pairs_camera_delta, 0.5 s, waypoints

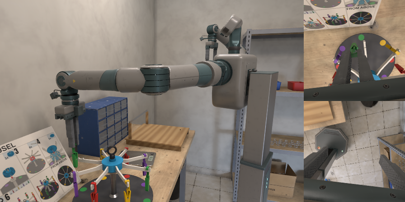R 467 -297 1619, 0 98 19, 63 -15 76, 128. L -319 173 835, 1 98 19, 26 -18 95, 15. Base. Camera 571, 0 -98 -19

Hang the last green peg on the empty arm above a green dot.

R: position x=+0 y=+0 z=+0 | L: position x=+3 y=+63 z=+25 rotation rx=+0.4 ry=+0.0 rz=+0.3 grip=-15 | base forward=+0 left=+0 turn_left=+0.0
